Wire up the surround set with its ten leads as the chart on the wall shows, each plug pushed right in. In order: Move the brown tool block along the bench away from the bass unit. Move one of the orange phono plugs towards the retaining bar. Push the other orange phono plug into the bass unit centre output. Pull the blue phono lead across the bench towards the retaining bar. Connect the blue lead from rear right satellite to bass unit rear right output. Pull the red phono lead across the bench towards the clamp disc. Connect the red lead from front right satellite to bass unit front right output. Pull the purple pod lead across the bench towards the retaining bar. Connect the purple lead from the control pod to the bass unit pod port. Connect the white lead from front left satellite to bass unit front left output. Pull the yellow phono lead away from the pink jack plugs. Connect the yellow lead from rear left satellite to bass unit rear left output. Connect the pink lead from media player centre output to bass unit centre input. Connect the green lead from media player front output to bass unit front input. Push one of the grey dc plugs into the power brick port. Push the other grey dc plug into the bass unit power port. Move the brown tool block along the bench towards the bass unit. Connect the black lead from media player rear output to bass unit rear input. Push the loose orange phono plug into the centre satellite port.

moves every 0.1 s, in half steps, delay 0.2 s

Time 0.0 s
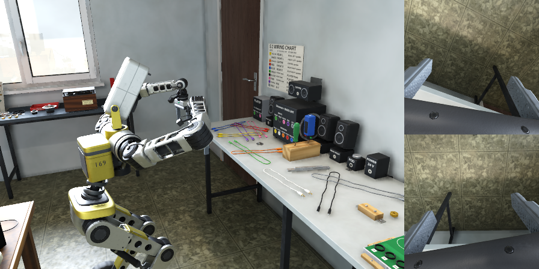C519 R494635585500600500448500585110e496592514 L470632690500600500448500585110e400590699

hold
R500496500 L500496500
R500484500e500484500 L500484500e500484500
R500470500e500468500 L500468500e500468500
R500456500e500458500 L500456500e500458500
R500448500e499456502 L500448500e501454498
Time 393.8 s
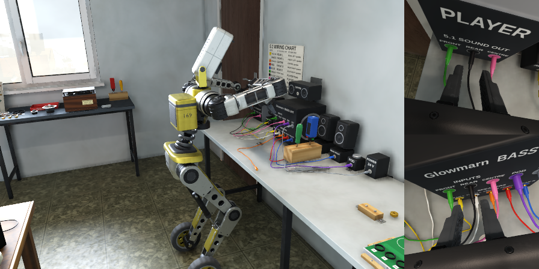C519 R604628708554582519533500406027e590575628 L588651824554582519533500406026e492589791

R504494476 L487502396500526500500
R505494479 L487504396500528500500e470496501
R505494479 L487504396498528499500e480496501
R503494478 L487502396497526501500
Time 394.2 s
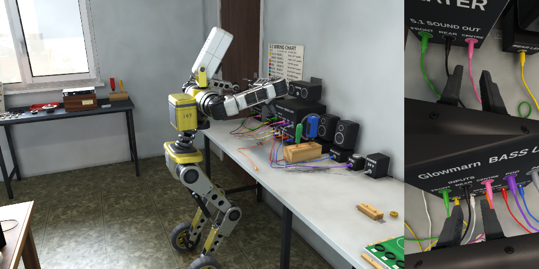C519 R604628705554582519533500406027e590575625 L586651809556582512520501402026e486589792

R503494478 L489504397499526502500
R503496478 L489504397500526500500
R505496479 L487504396500528500500
R503494478e498490479 L487504396500528500500
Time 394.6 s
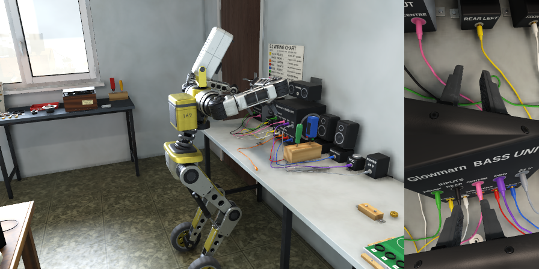C519 R605626700554582519533500406027e591574620 L583652786557582500500500400026e483589792

R503494478 L487504396499526502500e518492498
R503494478 L487504396499526502500
R505494479 L489502397498528499500
R505494479 L489504397498528499500
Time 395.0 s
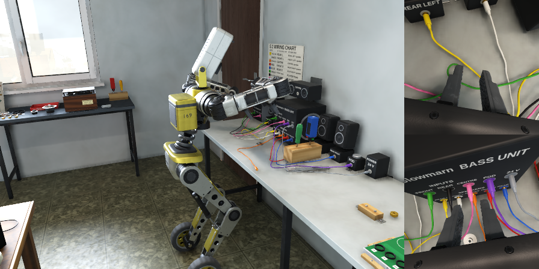C519 R606625696554582519533500406027e590573615 L580653763556582489480500402026e484588792

R505494479 L489504397500526500500
R503494478 L487502396500526500500e549488493
R503494478 L486504398499526502500e557488488
R503494478 L487504399499526502500e561492486
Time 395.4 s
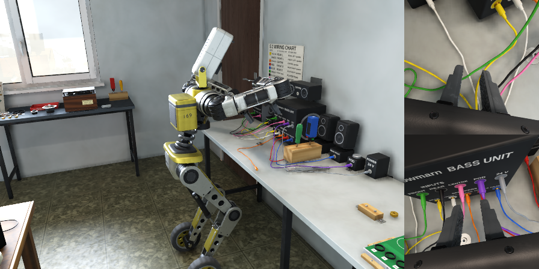C519 R607624691554582519533500406027e590572610 L578654740553582478460501408026e491587791

R505496479 L487504396500526500500e566496482
R505496479 L487502396498528499500e571494474
R502494480 L489502397498528499500
R503494478 L487504396500526500500
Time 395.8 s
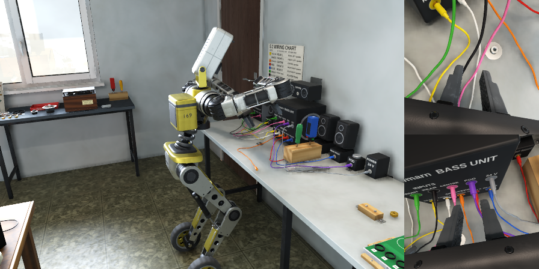C519 R607622686554582519533500406027e590572605 L575654718547582468443500418026e505586787

R503496478 L487504396500526500500
R503494478 L487502399500526500500e576498450
R503494478 L487502399500526500500e575500440
R505494479 L487502396500526500497e572504438
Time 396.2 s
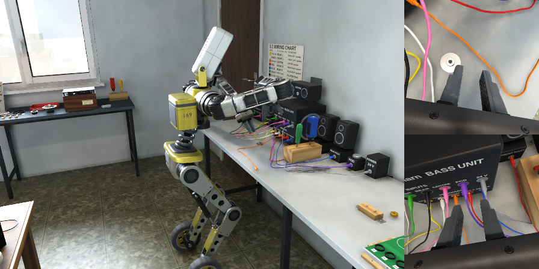C519 R608621681554582519533500406027e589572600 L572655695539582459427500431026e522586779

R504494481 L487504396499526502500e567504435
R503494482 L487502399498528499500e561502426
R503496482 L487502399498528499500e555506424
R503496485 L487502396500526500500e553506417
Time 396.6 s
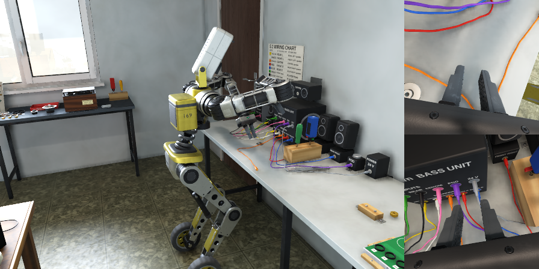C519 R609620677554582519533500406027e588572595 L569656672530582452415500447023e538586765

R503496485 L487504396500526500500e546504413
R503498485 L487504399500526500500e538504414
R502498487 L487502399498526499500e530508414
R502496487 L487500399498526499500e524510412
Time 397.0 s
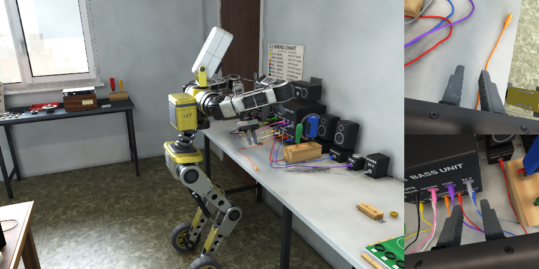C519 R609619673554582519533500406027e587572591 L566657649520582447406500466023e550587746

R503496485 L490502413500522500500e517514419
R502496487 L492502431500518500500e510516436
R501498491 L496502461e504508466
hold
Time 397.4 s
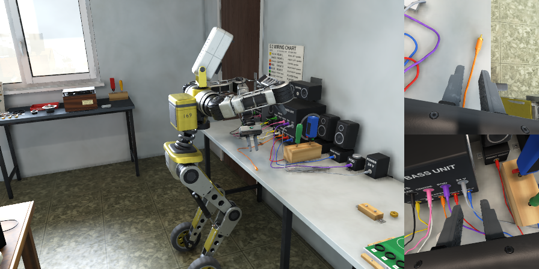C519 R610618670554582519533500406027e586573588 L563657628509582444401500484023e555589727

hold
L499498502500502500500
hold
hold
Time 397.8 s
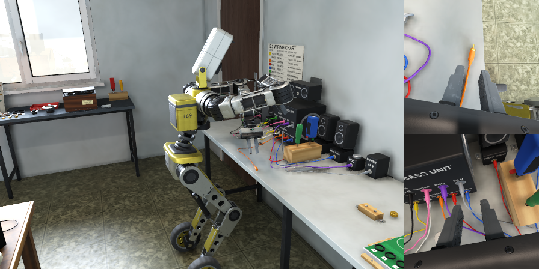C519 R610618669554582519533500406027e585573586 L563657623507582443401500488023e556590723

R489466478500504500500 L505520479
R478432451500508500500 L507540459
R476420437500508500500e467470450 L504546452
R480426435500508500500 L506544460e498546464
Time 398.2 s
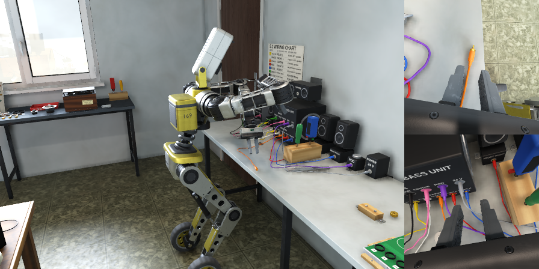C519 R609615667554582518532500405027e584572585 L563659621506582443401500489023e556592721

R485436426500510500500 L504542473e495558475
R495450416499512502500 L501538484e494558488
R506468407500510500500 L501528491e493544495
R517488402500510500500 L501522498e496528499
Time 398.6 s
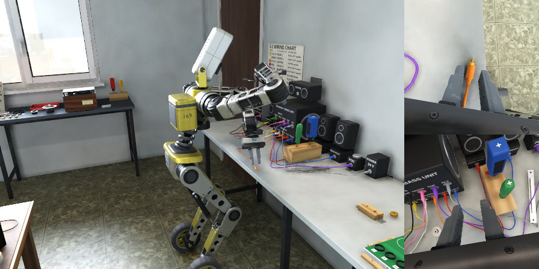C519 R605599652555582515526500403027e576568573 L564669613506582444401500489023e555602712

R522500401500512500500 L502512501e498514503
R526508403497512501500 L502506501500500500477
R527510405497510501500 L500502500
R528510403500510500500 L500496500
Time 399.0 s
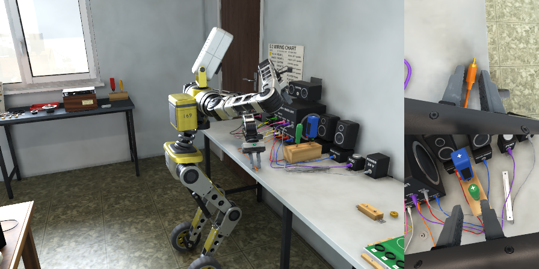C519 R607595631556582511518501402027e566575558 L564674612506582444401500489023e554609712

R528512400500512500500 L502468508
R527512402498512499500 L502434518500496500500
R527510405500512500500 L508416530500486500500
R527510405500510500500 L516414540500476500500
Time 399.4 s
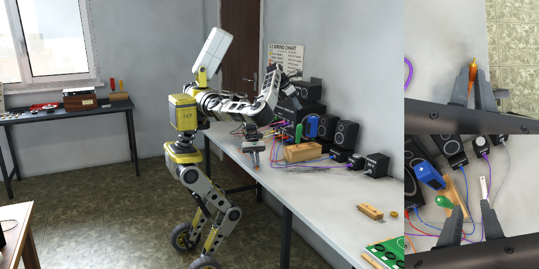C519 R613597610557582506510500400027e556586548 L564671612506582443401500489010e555608713

R527510402498510499500 L521412546500470500500
R524508409498510499500 L525412552500466500500
R514506444 L527414553500466500500
R505502482500502500500 L528416554500464500500
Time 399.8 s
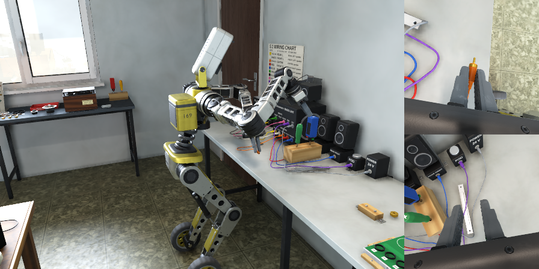C519 R619600588557582501502500400027e546593543 L567652621515582445404500473010e556596722

R503500499500502500500 L533422554500464500500e488444535
R501500503 L533428554500464500500e486446531
L536436554500462500500
L537442555500462500500
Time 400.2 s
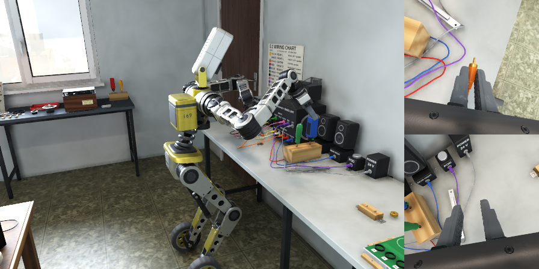C519 R621601581557582500499500400027e543595542 L574634633530582451414500448010e554584731

L538446553500464500500
L538450553500464500500
L540454555500462500500
L542456556502462501500
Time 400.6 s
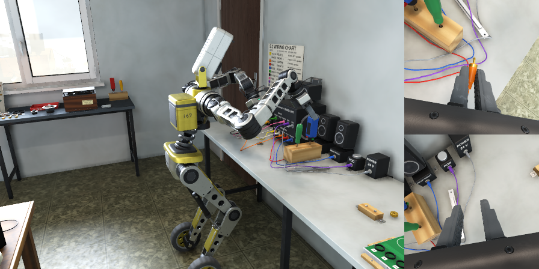C519 R621601581557582499499500400027e543595542 L582620645542582461432500426010e550575738

L543458554502464501500
L544460555500464500500
L543462557500462500500
L543464557500462500500
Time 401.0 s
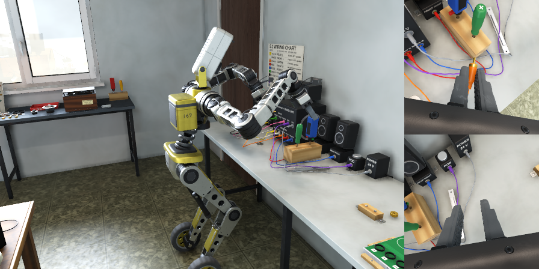C519 R621601581557582499499500400027e543595542 L591610657551582475456500410010e547569741

L545466558501464498500
L545470561501464498500
L546474566500462500500
L550480571500462500500
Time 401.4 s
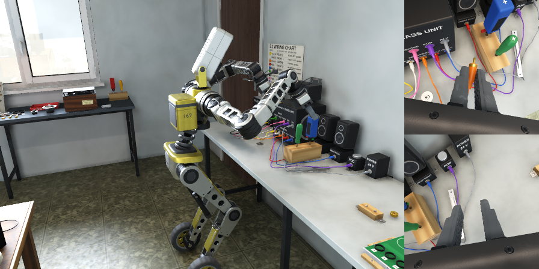C519 R621601581557582499499500400027e544595542 L601602669556582490482500402010e545565742

L554488576500464500500
L558496582500464500500
L559504587501466498500
L558510584501470498500
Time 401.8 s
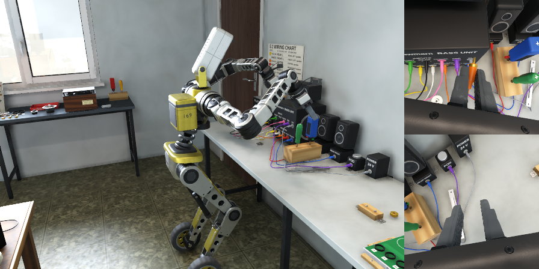C519 R621601581557582499499500400027e544595542 L612598685557582506511500401010e544563743

L554512569500480500500
L549512549
L529506525501498498500
L510502507
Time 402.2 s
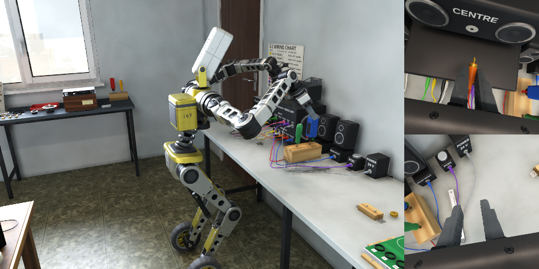C519 R621601581557582499499500400027e544595542 L624599702554582518532500405010e545566743

hold
hold
hold
hold
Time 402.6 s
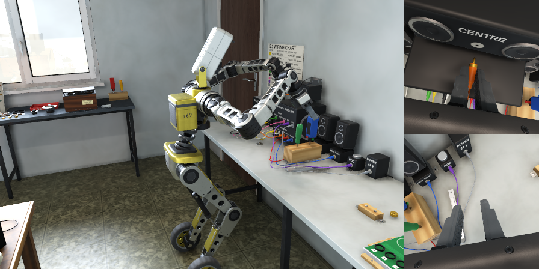C519 R621601581557582499499500400027e544595542 L628600706554582519533500406010e546567743

hold
L499498497
hold
hold
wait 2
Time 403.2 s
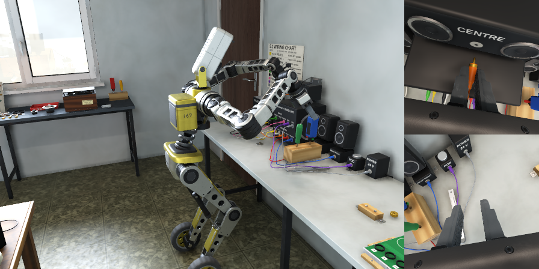C519 R621601581557582499499500400027e544595542 L628600705554582519533500406010e546567743

L509504504
L519506511
L520504509
L517500507
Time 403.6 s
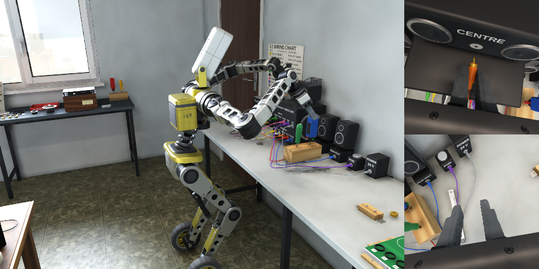C519 R621601581557582499499500400027e544595542 L629601706554582519533500406010e546567742

L512498504
L509500504
L508500503
L505500503
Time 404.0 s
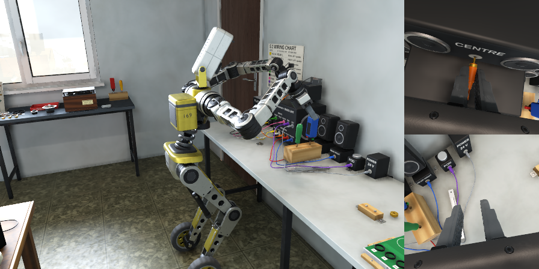C519 R621601581557582499499500400027e544595542 L633601707554582519533500406010e547568741

L503500502
hold
hold
hold
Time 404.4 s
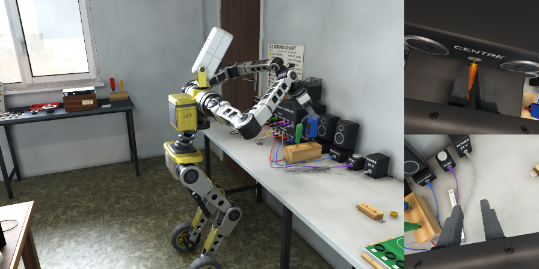C519 R621601581557582499499500400027e544595542 L634601707554582519533500406010e547568740

L508500503
L513500506
L515500506
L517500507
L519502508
L519502508
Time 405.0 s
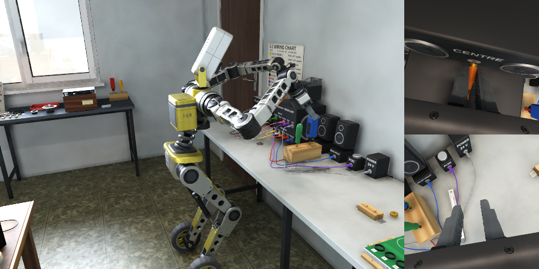C519 R621600581557582499499500400027e543595542 L635601708553582519533500406010e548569739

L519502508
R504502501
L511502505
L503502502501500496516
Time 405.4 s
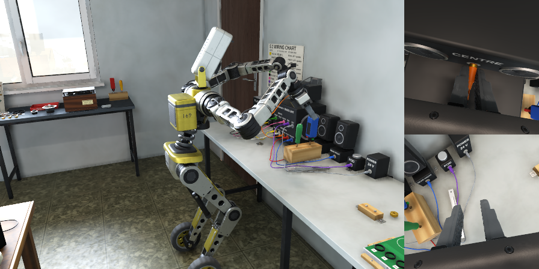C519 R620600581557582499499500400027e543595542 L635601708552583519533500406010e548569737

L501502503
hold
hold
L497494498
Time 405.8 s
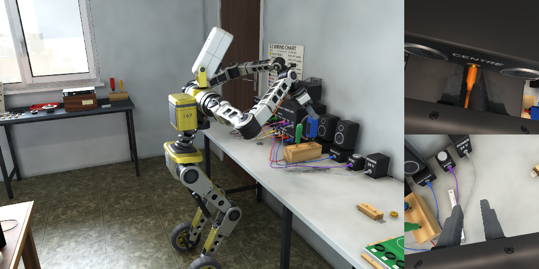C519 R621601581557582499499500400027e544595542 L636601708553582519533500406026e548569739

L484474491
L469452488
L461440485
L463444487
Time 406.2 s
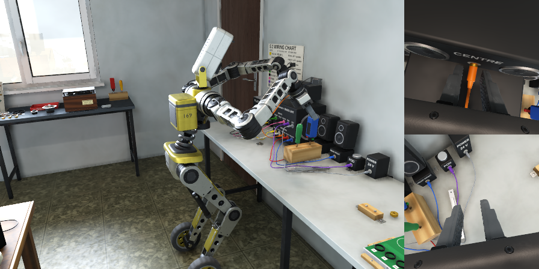C519 R621601581557582499499500400027e544595542 L634599708554582519533500406026e547568739

L479468492
L492490497
hold
hold
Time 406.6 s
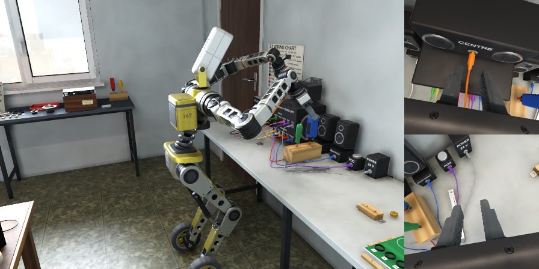C519 R621600581557582499499500400027e544595542 L627588705554582519533500406026e544562740

L469468496e483474507
L435442492
L410450501
L399480513
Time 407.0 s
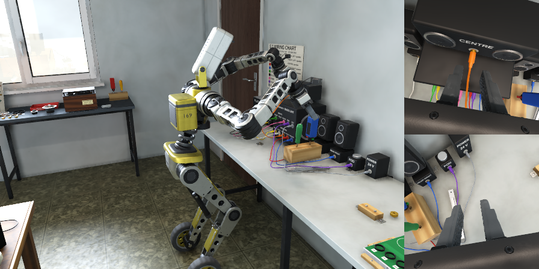C519 R621601581557582499499500400027e544595542 L625586705554582519533500406026e543559741

L396498520
L394506524
L394508524
L394510524
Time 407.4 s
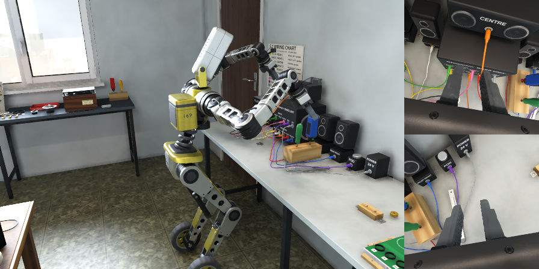C519 R621601581557582500499500400027e544595542 L603579707555582519533500406026e533554752

L394510524
L392508525
L392510525
L400510521e441500537
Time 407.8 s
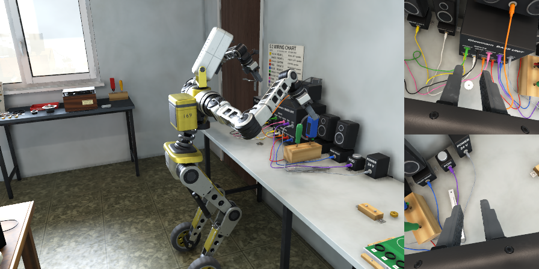C519 R621601581557582500499500400027e544595542 L580580712555581519533500406026e522554765

L438506513
hold
hold
hold
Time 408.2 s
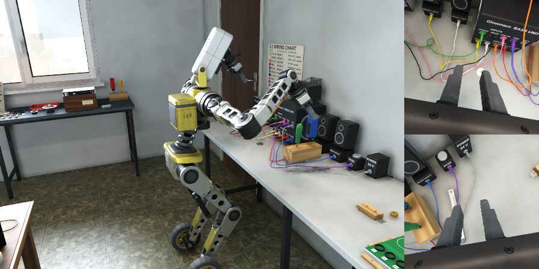C519 R621600581557582499499500400027e544595542 L561582716555581519533500406026e510554773

L499500502
hold
hold
hold
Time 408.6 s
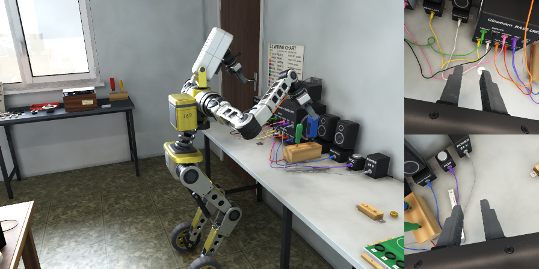C519 R621600581557582499499500400027e544595542 L561582716554582519533500406026e510554773

hold
hold
hold
hold
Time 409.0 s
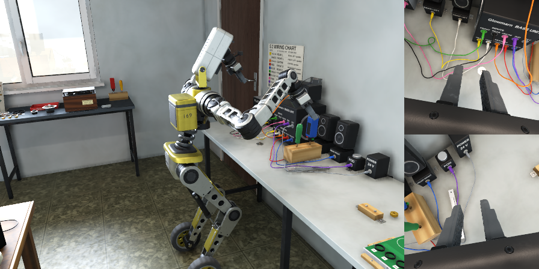C519 R621600581557582499499500400027e544595542 L561582716554582519533500406026e510554773

hold
hold
hold
hold
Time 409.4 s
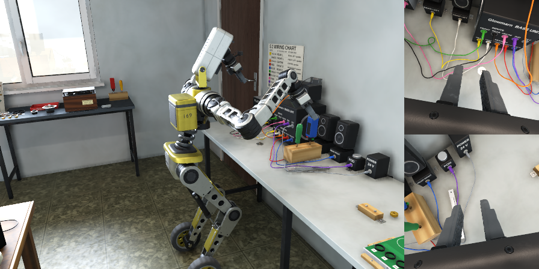C519 R621601581557582499499500400027e544595542 L561582716554582519533500406026e510554773

done
